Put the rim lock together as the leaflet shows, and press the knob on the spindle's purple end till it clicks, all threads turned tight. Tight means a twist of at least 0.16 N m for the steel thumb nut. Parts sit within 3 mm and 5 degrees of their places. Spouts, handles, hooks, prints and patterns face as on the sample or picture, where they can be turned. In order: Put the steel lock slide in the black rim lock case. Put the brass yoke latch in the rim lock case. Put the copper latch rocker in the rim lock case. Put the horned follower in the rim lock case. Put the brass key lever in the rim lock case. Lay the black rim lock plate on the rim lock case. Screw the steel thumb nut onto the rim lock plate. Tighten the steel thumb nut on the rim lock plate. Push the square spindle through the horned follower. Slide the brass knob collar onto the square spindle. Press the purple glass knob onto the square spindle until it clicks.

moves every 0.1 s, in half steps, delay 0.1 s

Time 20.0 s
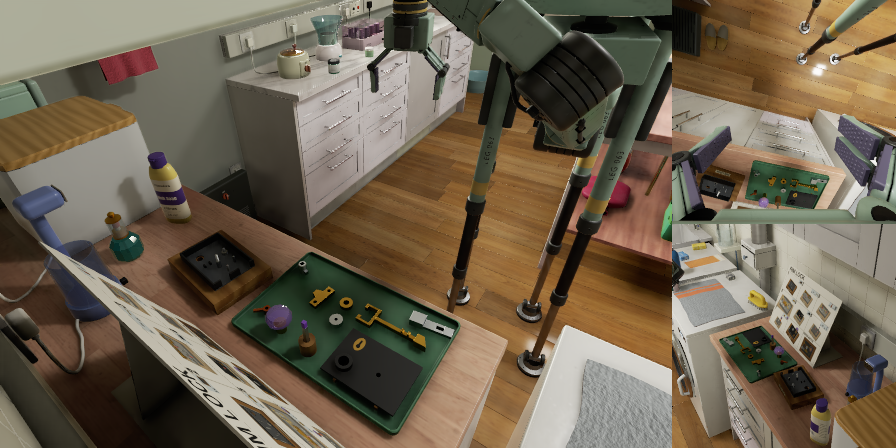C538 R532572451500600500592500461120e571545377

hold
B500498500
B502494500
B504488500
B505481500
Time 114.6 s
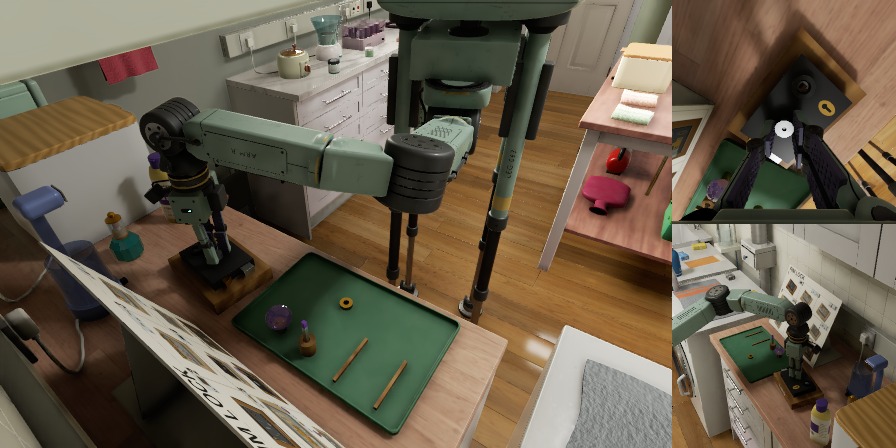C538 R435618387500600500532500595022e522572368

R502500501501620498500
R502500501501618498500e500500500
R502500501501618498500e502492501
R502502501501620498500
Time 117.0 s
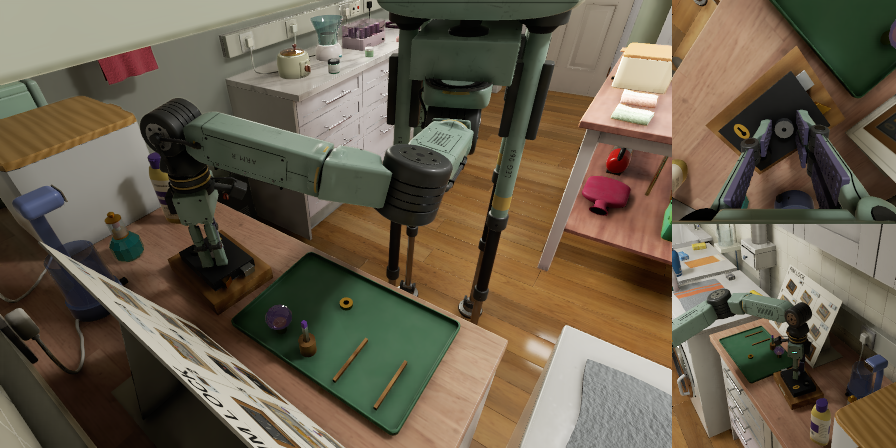C538 R435618387500600500525500403031e522574367

R500500500500384500500
R500500500500384500500
R500500500500380500500
R500500500500380500500
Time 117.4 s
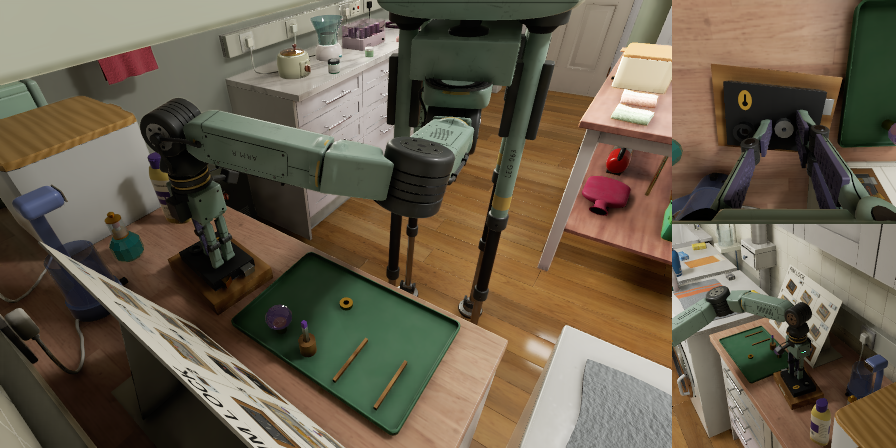C538 R435618387500600500589500454031e522570368

R500500500500380500500
R501500498500382500500
R500500500500380500500
R500500500500380500500
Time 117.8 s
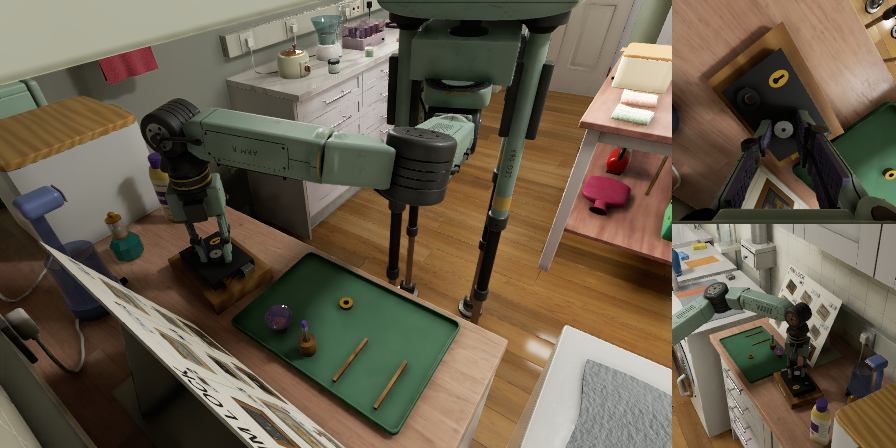C538 R435618387500600500596500530031e523567368

R500500500500382500500
R500500500500382500500
R500498500500380500500
R500498500500380500500
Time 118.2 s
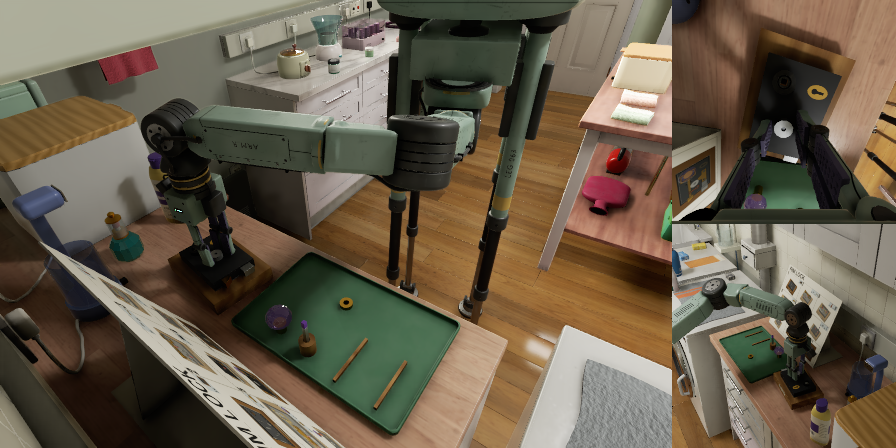C538 R435618387500600500527500596031e524561370

R500500500500382500500e499496502
R500500500500384500500
R500502500500382500500e497508498
R500500500500382500500e497508498
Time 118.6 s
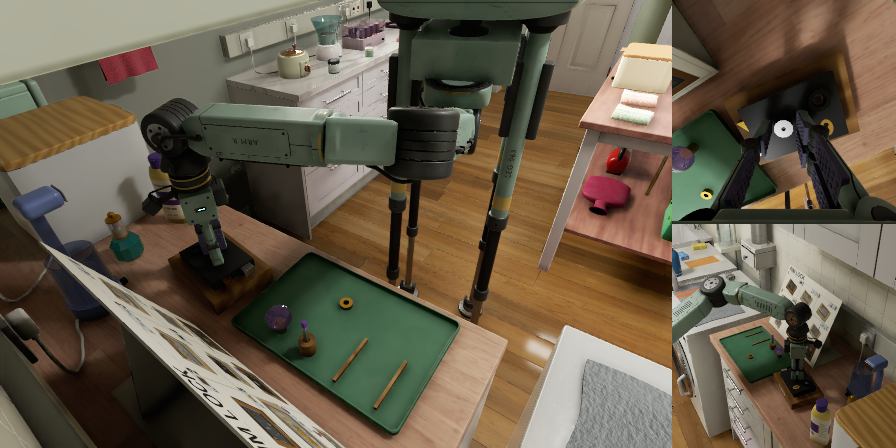C538 R435618387500600500444500583031e524560371

R500500500500380500500
R500498500500380500500e500500500
R502498501500380500500
R501502498501380498500e500500500
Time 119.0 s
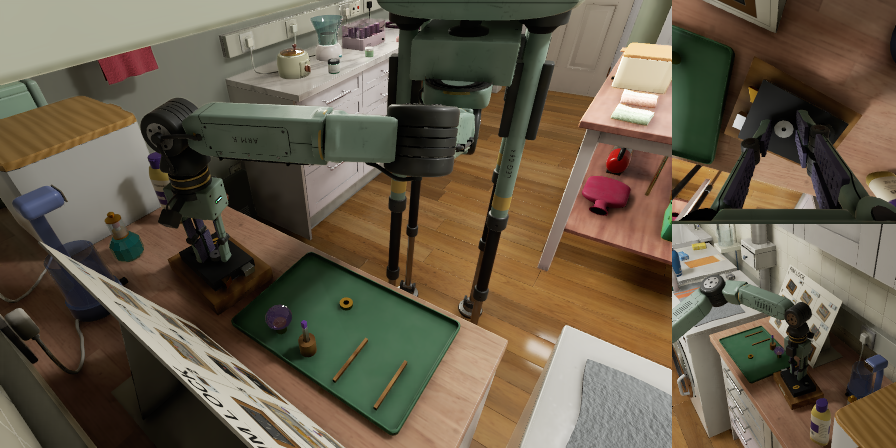C538 R435618387500600500402500520031e524560371

R500500500500382500500e497508498
R500500500500386500500
R500500500500404500500
R500500500500428500482
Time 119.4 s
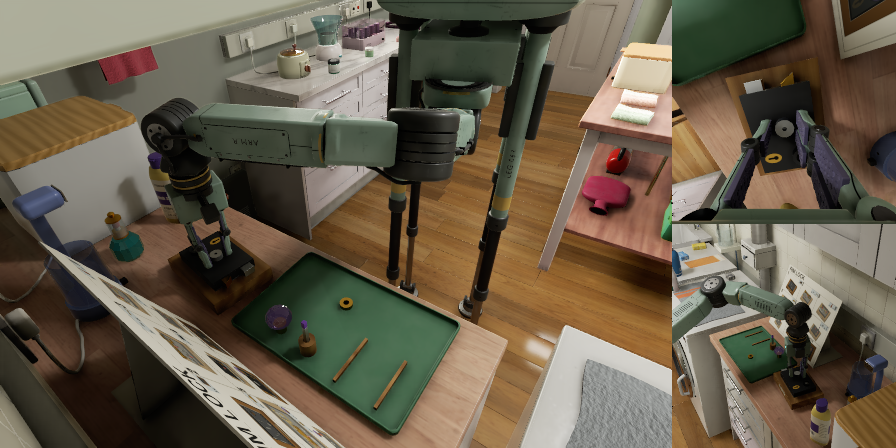C538 R435618387500600500422500438031e524560371

R500500500500460500500
hold
R500500500
hold
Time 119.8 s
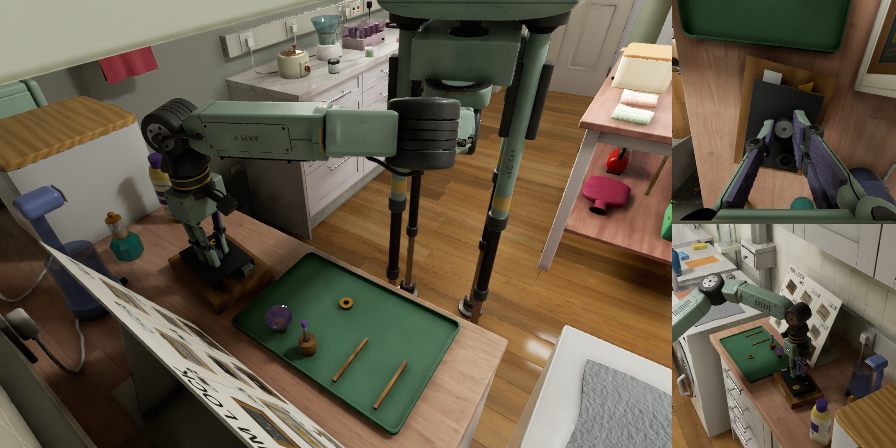C538 R435618387500600500447500415022e524557371

hold
hold
hold
R500500500500526500500
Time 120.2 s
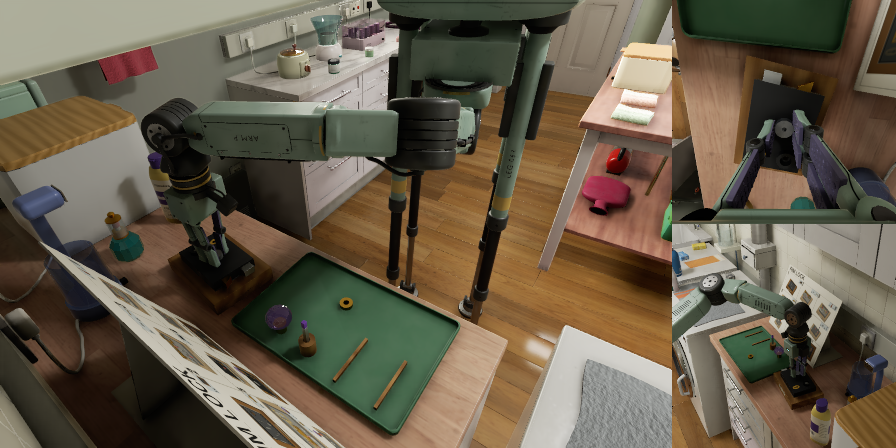C538 R435618387500600500447500415022e524557371

R500500500500558500500
R500500500500586500500e494526491
R500500500500606500500
R500500500500616500500
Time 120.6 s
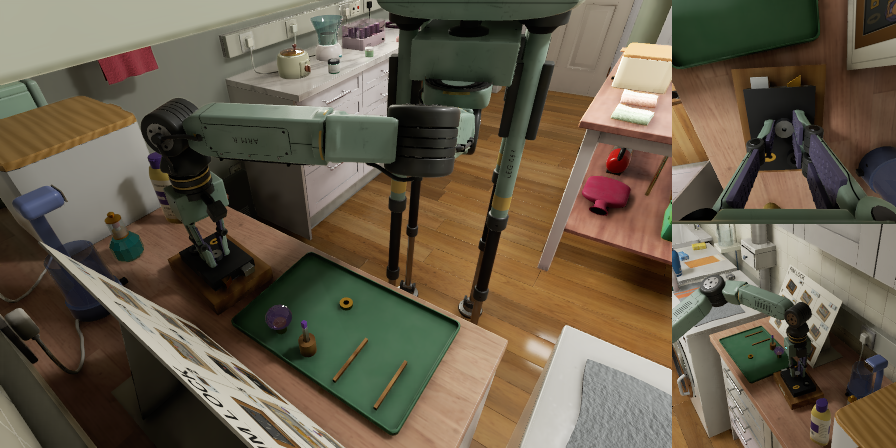C538 R435618387500600500419500441022e524560370

R500500500500618500500
R500500500500622500500
R500500500500620500500
R500500500500618500500
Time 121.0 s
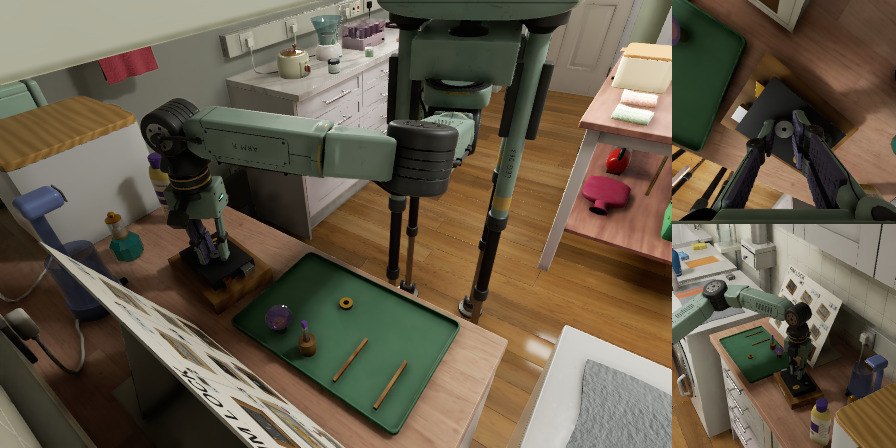C538 R435618387500600500406500534022e523567369

R500500500500620500500
R500500500500620500500
R500500500500620500500
R502500501500620500500
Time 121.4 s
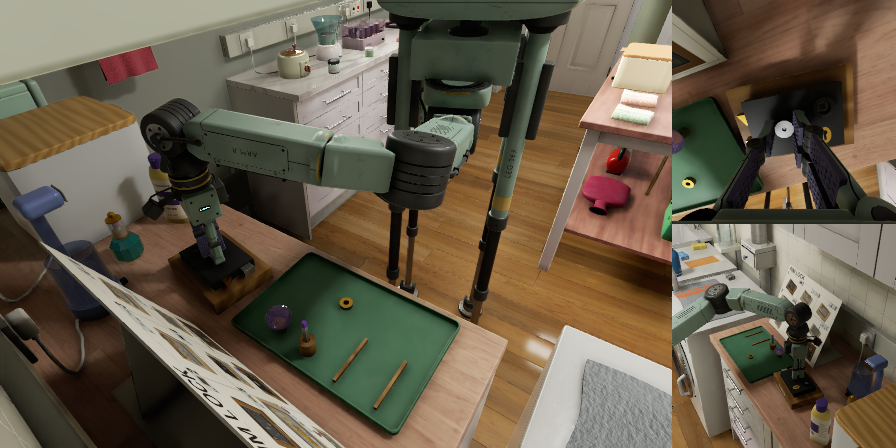C538 R435618387500600500466500594022e522570368

R502500501500620500500
R502500501501618498500e495524497
R502500501501618498500e496512499
R502500501501622498500e501488503
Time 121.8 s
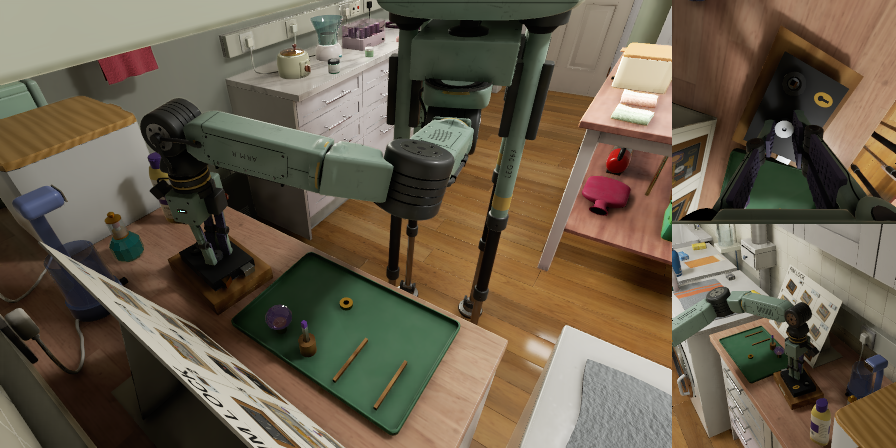C538 R435618387500600500551500586022e522574367

R502500501501620498500
R502500501501618498500
R502500501501618498500
R502500501501620498500e500502500
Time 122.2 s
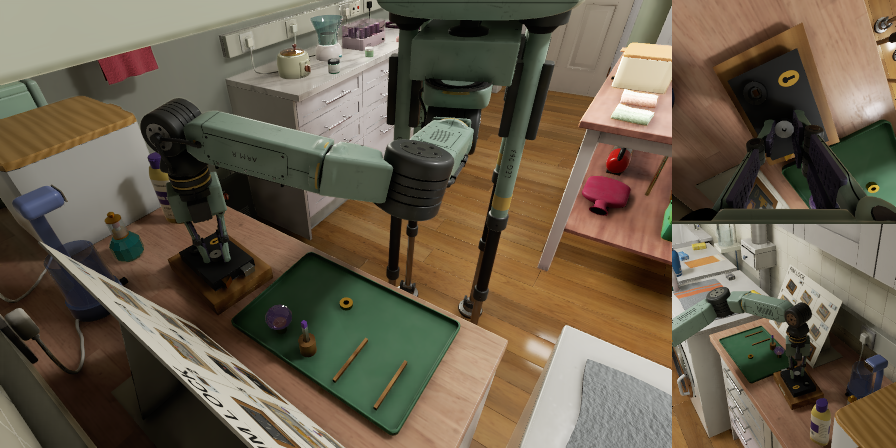C538 R435618387500600500599500515022e522574367

R500500500501620498500e503486502
R500500500501618498500
R501500498500620500500
R501500498500620500500
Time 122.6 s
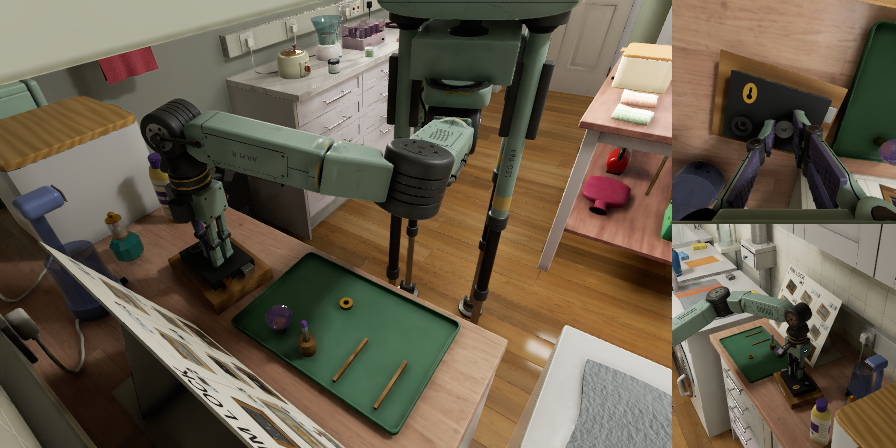C538 R435618387500600500575500434022e522574367

R500500500500616500500
R500500500500598500500
R500500500500574500500
R500500500500540500500
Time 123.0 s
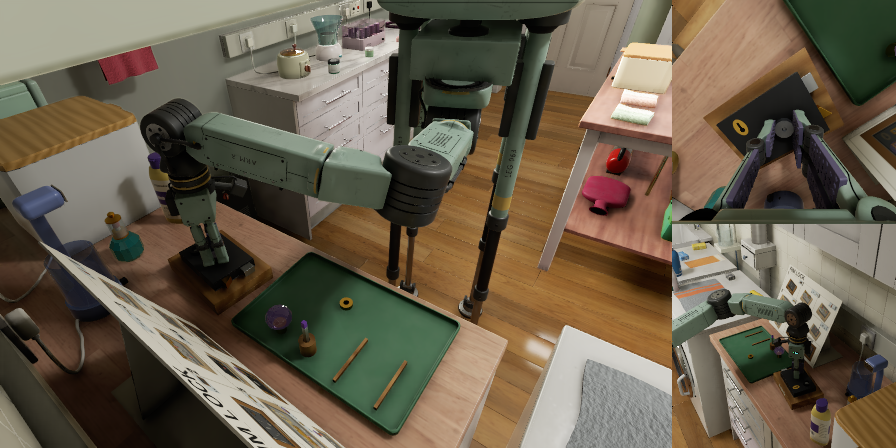C538 R435618387500600500508500400022e521576367

hold
R500500500500502500500
hold
R500500500500500500510
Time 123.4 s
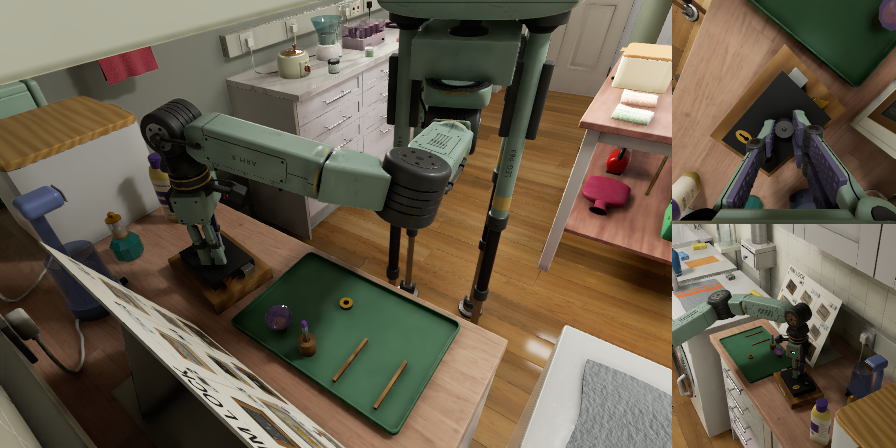C538 R435618387500600500496500400022e521576367

R500500500500500500509
hold
hold
R500500500500496500500
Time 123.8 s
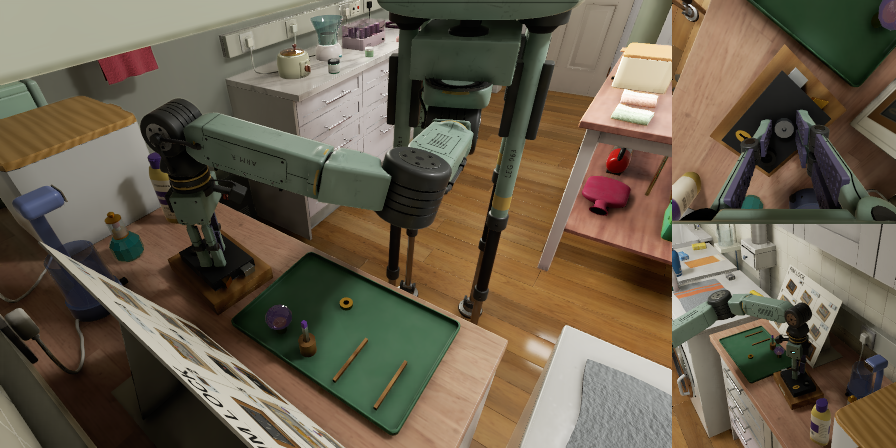C538 R435618387500600500496500400031e521576367

R500500500500474500500
R500500500500446500500
R500500500500416500500
R500500500500392500500
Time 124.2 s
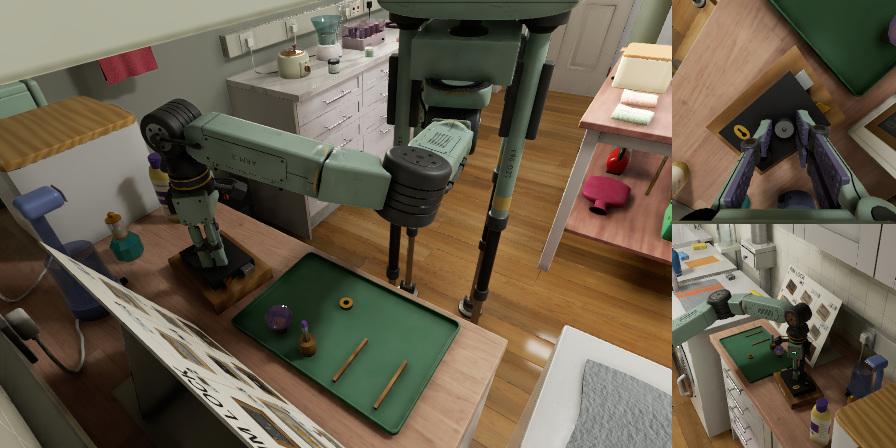C538 R435618387500600500515500401031e521575367

R500500500500384500500
R500500500500382500500
R500500500500378500500
R501500498500378500500
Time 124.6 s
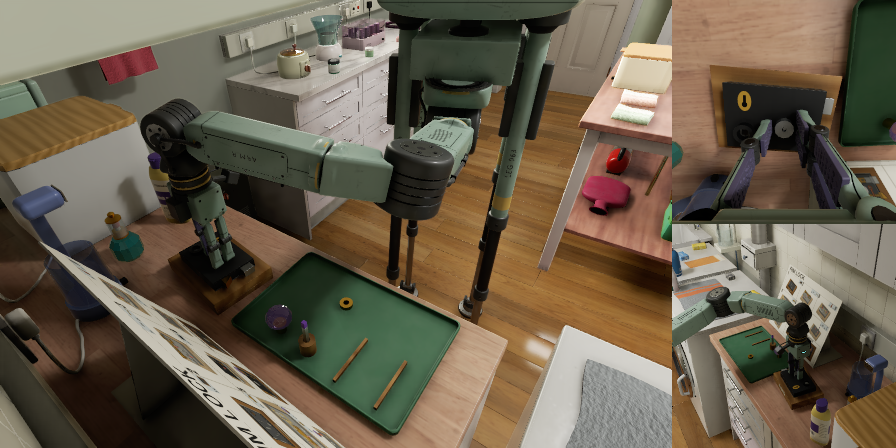C538 R435618387500600500588500453031e522571368

R500500500500378500500
R500500500500380500500
R500500500500380500500
R500500500500382500500
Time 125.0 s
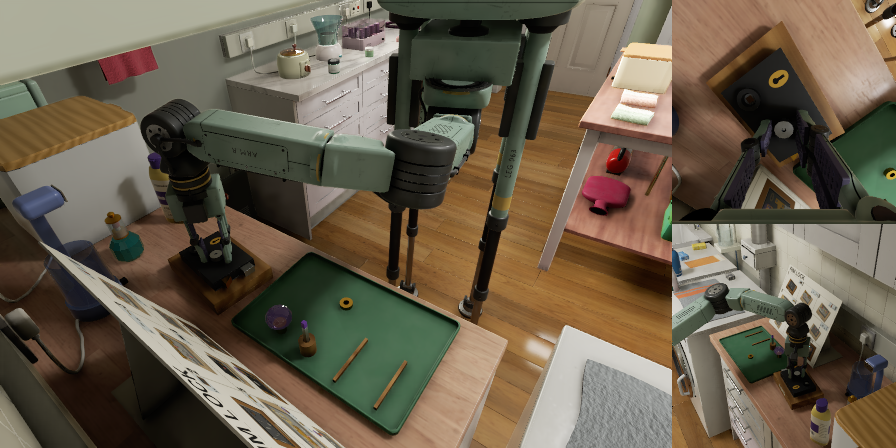C538 R435618387500600500592500539031e523567368

R500500500500382500500
R500500500500380500500
R501500498500380500500
R500498500500378500500
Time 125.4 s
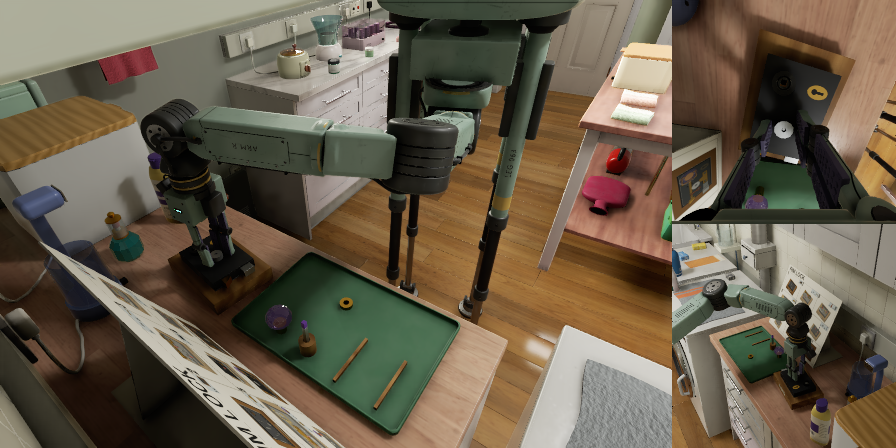C538 R435618387500600500529500596031e524562370

R500500500500382500500
R500500500500382500500e498502499
R500500500500382500500
R500500500500382500500e501494503
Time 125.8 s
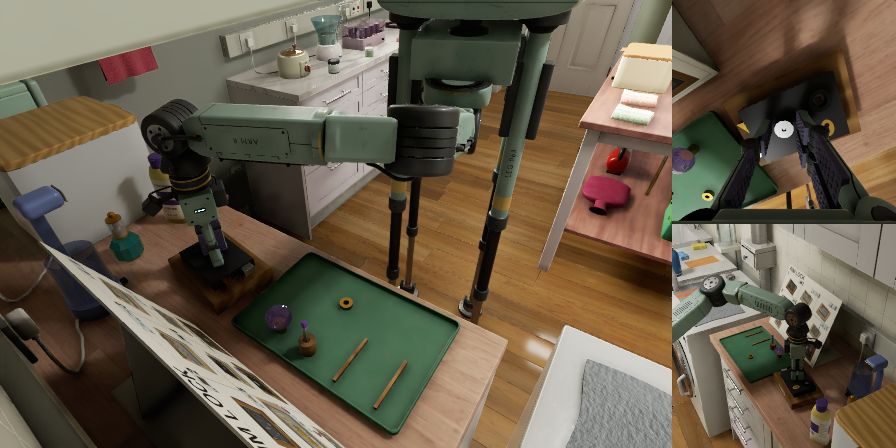C538 R435618387500600500444500583031e524560370

R500500500498382499500e498506499
R500500500501380498500
R500500500500380500500e500502500
R500498500500380500500e501506498
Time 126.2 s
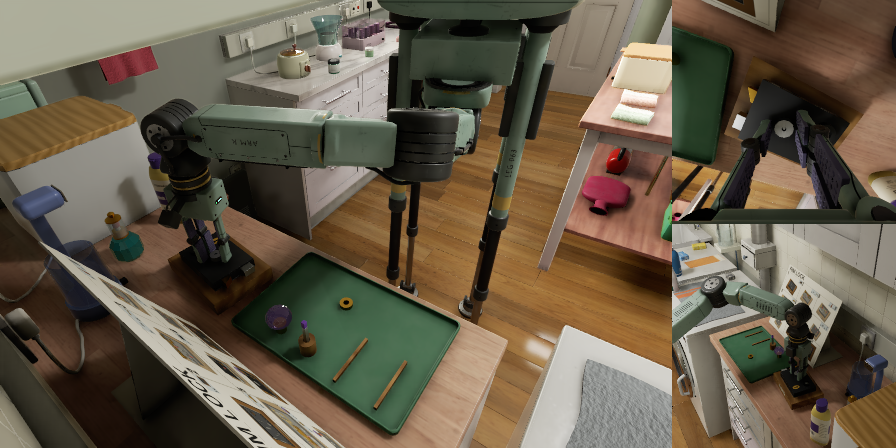C538 R435618387500600500401500510031e524560371

R500500500500380500500
R500500500500384500500
R502500501498402499500
R500500500500428500483
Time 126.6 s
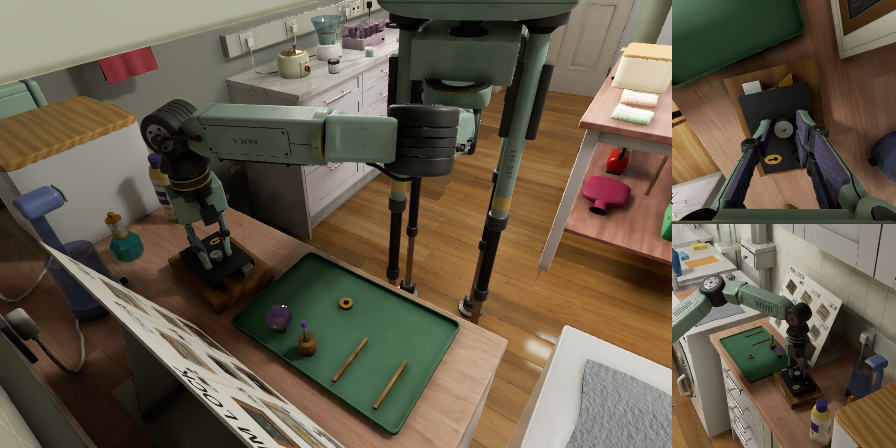C538 R435618387500600500421500438031e524558371

R500500500500460500500
hold
R500500500
Re498508496
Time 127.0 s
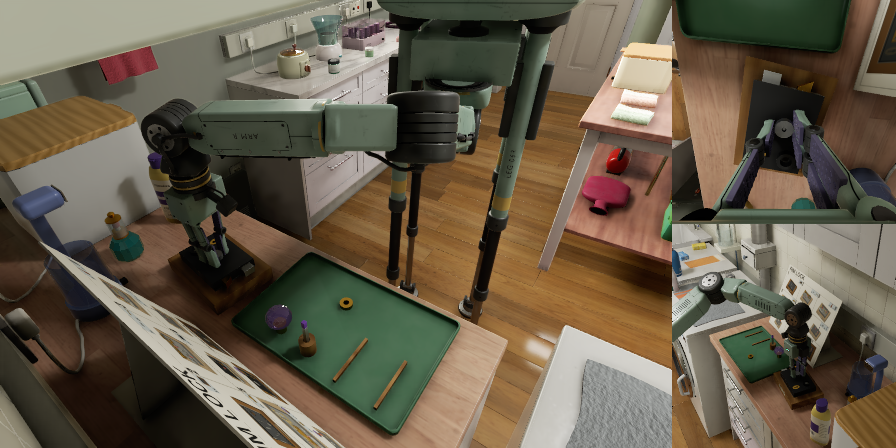C538 R435618387500600500447500415022e524556372

hold
hold
hold
R500500500500526500500
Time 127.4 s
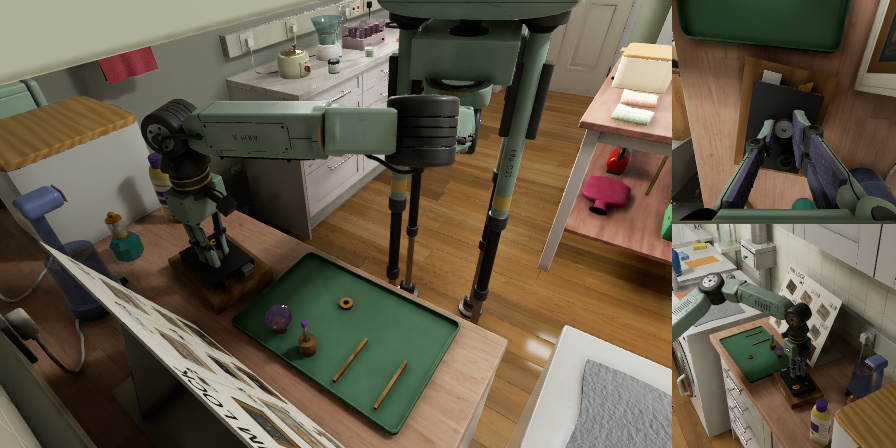C538 R435618387500600500446500416022e524557372

R500500500500558500500
R500500500500588500500
R500500500500606500500
R500500500502614501500
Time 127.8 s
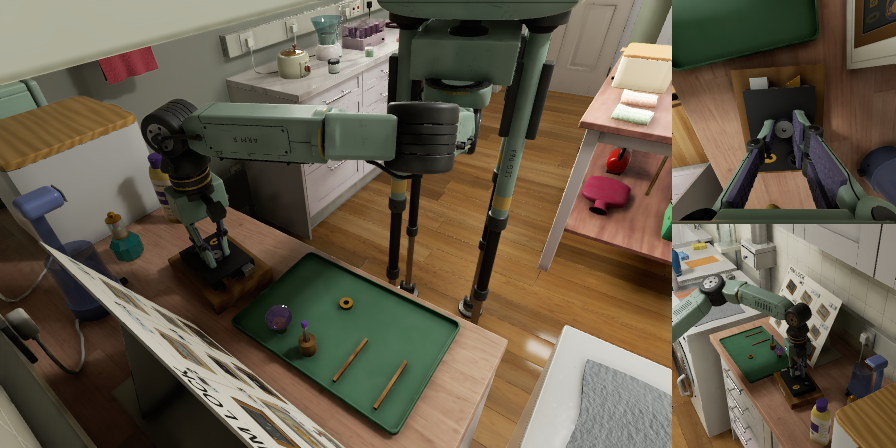C538 R435618387500600500419500442022e524559371

R500500500503618499500
R500500500501620498500
R499500502500618500500
R499500502500620500500
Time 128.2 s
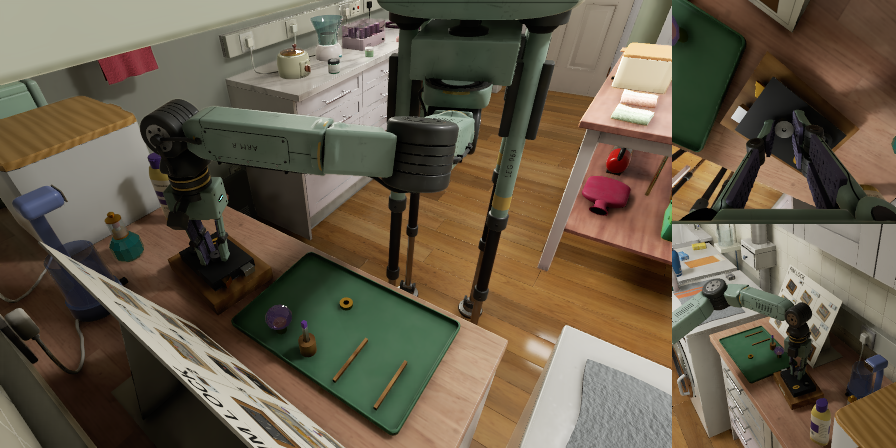C538 R435618387500600500406500534022e523565369

R500500500500620500500
R502500501500620500500
R502500501500618500500
R502500501502620501500
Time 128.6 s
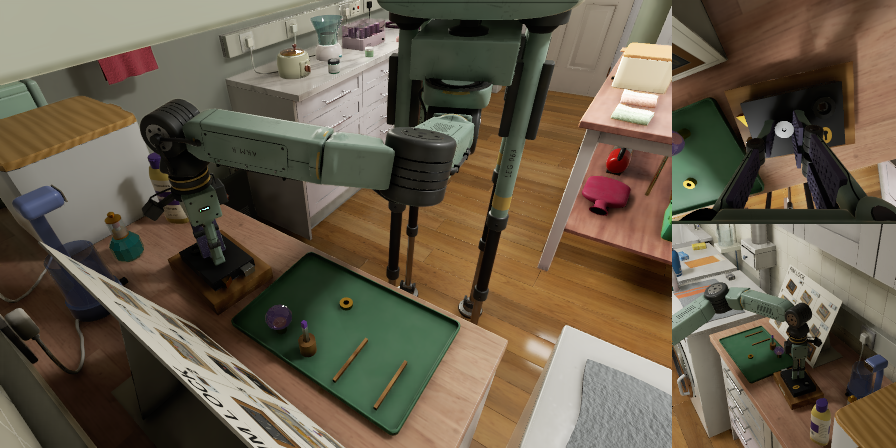C538 R435618387500600499467501594022e523569368

R502500501501618498500e495524497
R502500501501618498500
R502500501501618498500
R502500501501618498500
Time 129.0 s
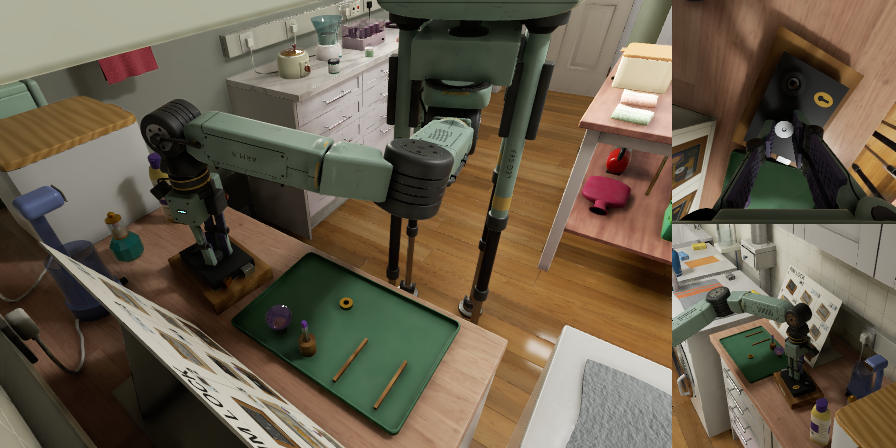C538 R435618387500600499551500586022e522574367

R502500501501620498500e502494501
R502500501501620498500
R500500500501620498500
R500500500501620498500
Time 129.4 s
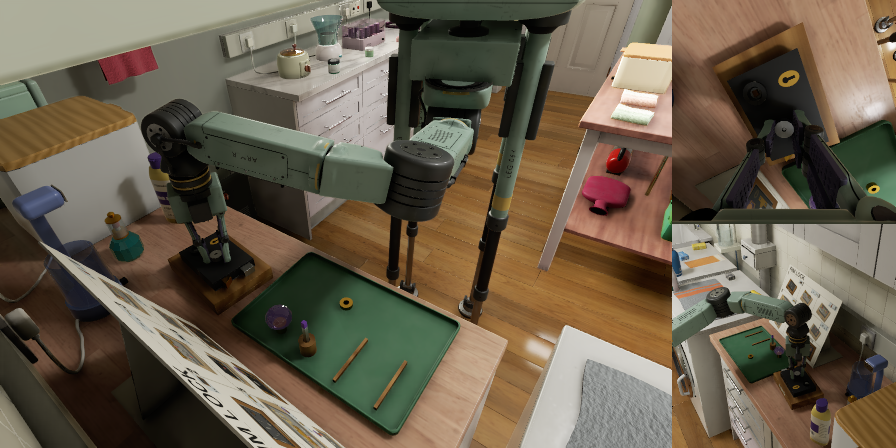C538 R435618387500600499596500527022e522573367

R501500498501618498500
R501500498500618500500e503482502
R500500500500618500500
R500500500500618500500
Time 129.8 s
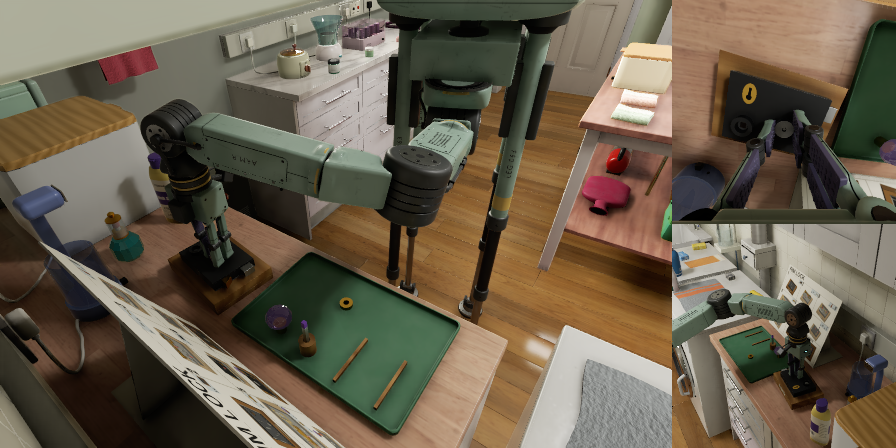C538 R435618387500600500575500434022e522573367

R500500500500616500500
R500500500500596500500
R500500500500572500500
R500500500500540500500
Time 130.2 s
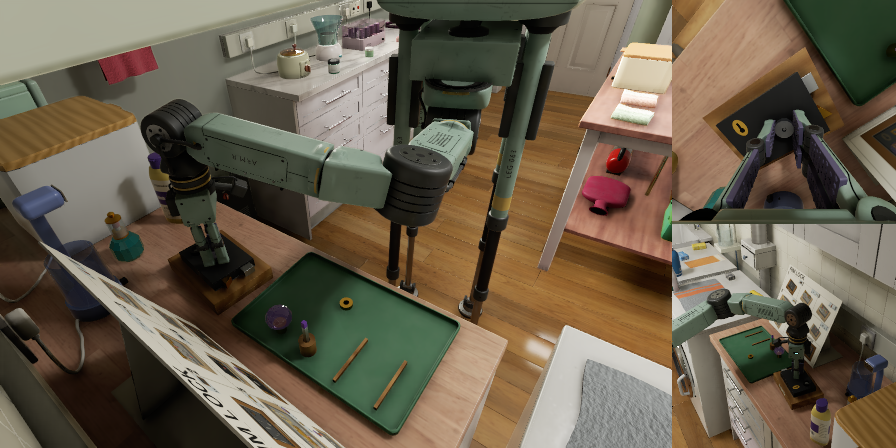C538 R435618387500600500508500400022e521575367

R500500500500514500500
hold
hold
R500500500500500500510
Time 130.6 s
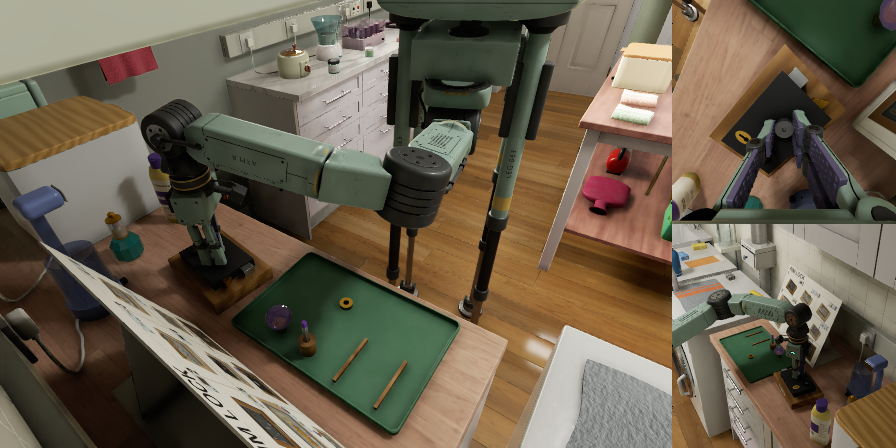C538 R435618387500600500496500400022e521576367

R500500500500500500509
hold
hold
R500500500500486500500
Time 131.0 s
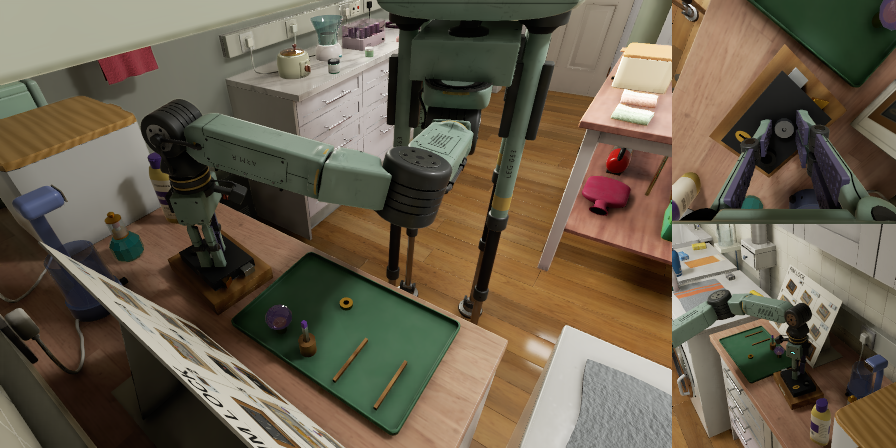C538 R435618387500600500496500400031e521576367

R500500500500460500500
R500500500500430500500
R500500500500402500500
R500500500500386500500
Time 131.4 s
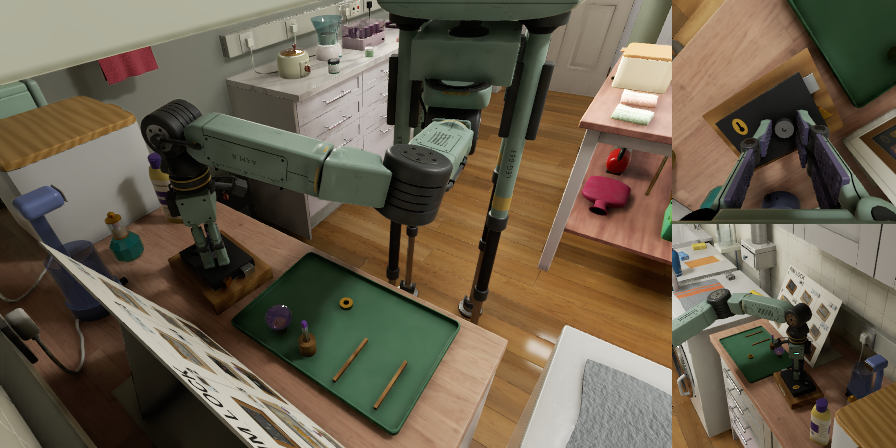C538 R435618387500600500542500409031e522574367

R500500500500380500500
R500500500500380500500
R501500498500380500500
R500500500500382500500
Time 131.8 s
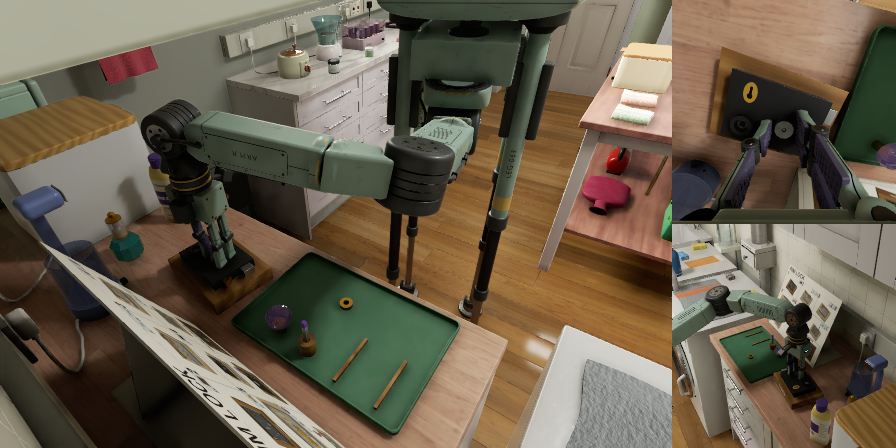C538 R435618387500600500597500475031e523570368

R500500500500382500500
R500500500500382500500
R500500500500382500500
R500500500500382500500
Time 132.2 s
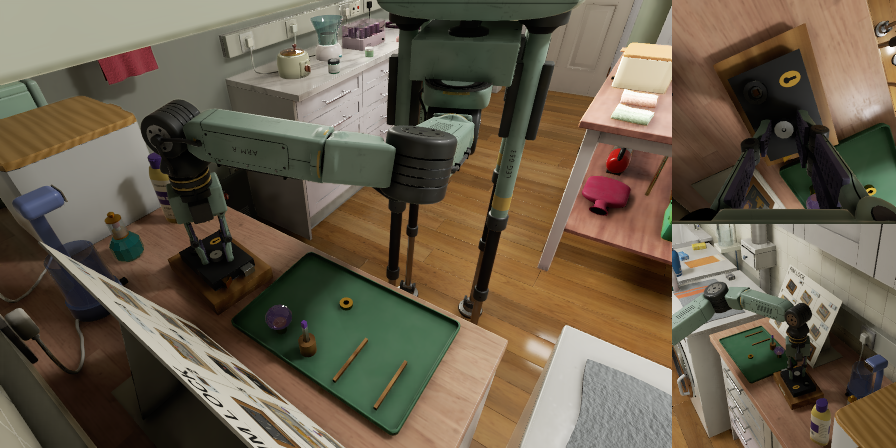C538 R435619387500600500581500559031e523566369

R500500500500382500500
R501500498500382500500
R500500500500382500500
R500500500500382500500e499486504
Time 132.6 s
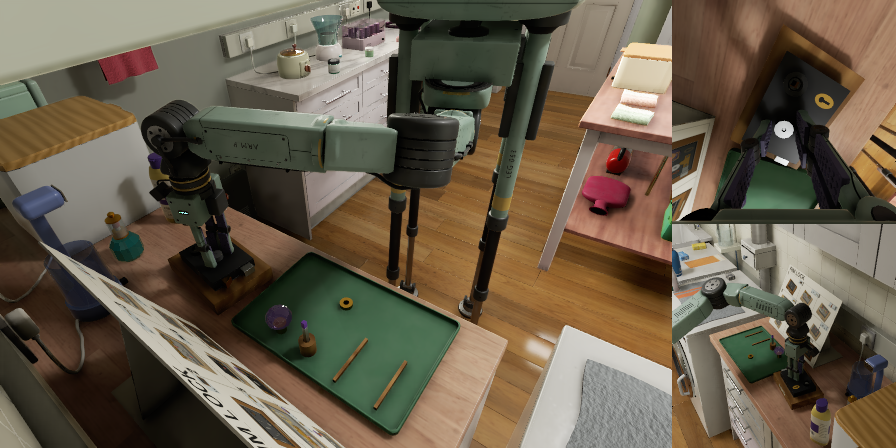C538 R435619387500600500518500598031e524562370

R500498500498380499500e499496502
R500500500500382500500
R500500500500382500500e499506497
R500500500500380500500
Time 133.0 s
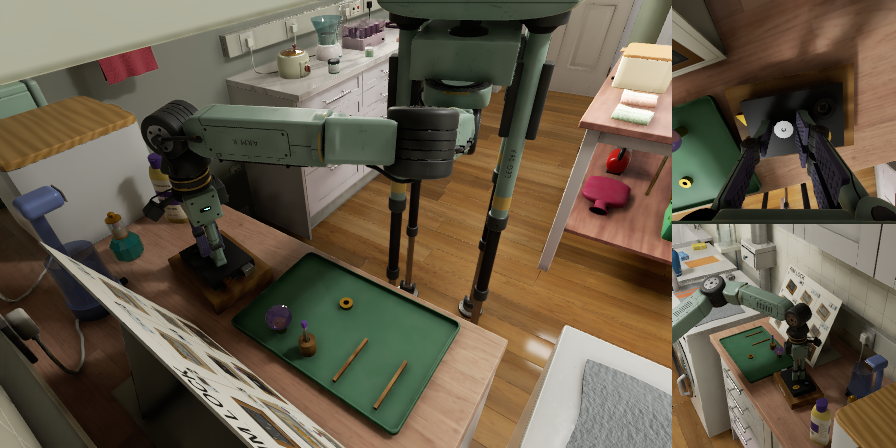C538 R435618387500600500427500568031e524561370

R500502500500382500500e501494503
R500500500498382499500e498506499
R500498500500382500500
R500500500500380500500e501492503
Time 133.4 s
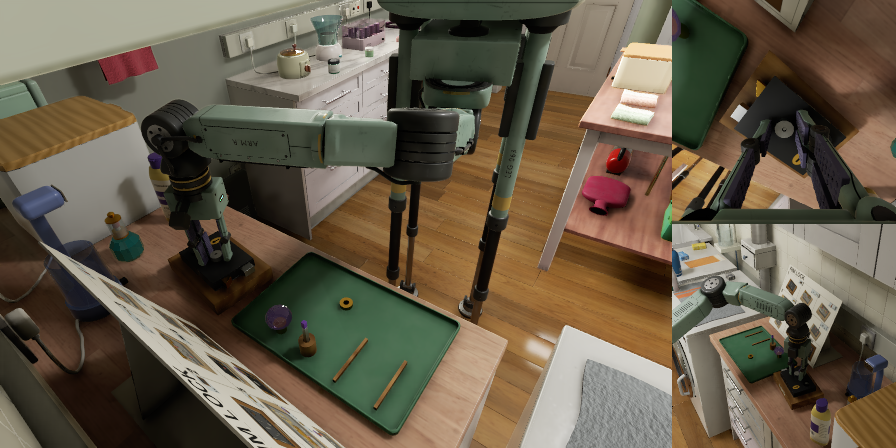C538 R435618387500600500401500488031e524560370

R500500500500380500500e498504499
R500500500500392500500
R500500500500414500500
R500500500500444500482
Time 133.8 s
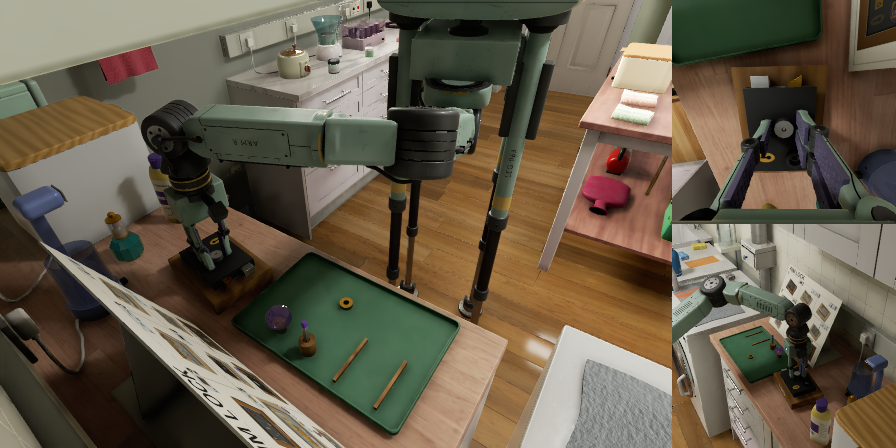C538 R435619387500600500437500422031e524559371

R500500500500474500500
hold
R500500500500500500500
hold
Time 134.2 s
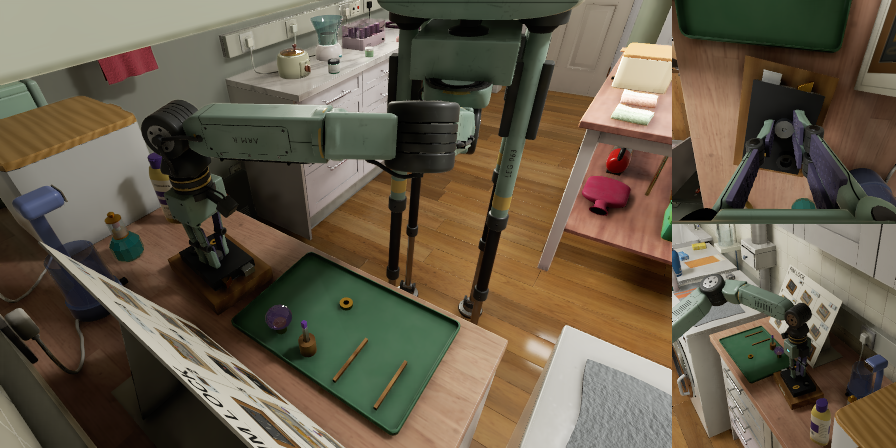C538 R435619387500600500446500416022e524558371

hold
hold
hold
hold
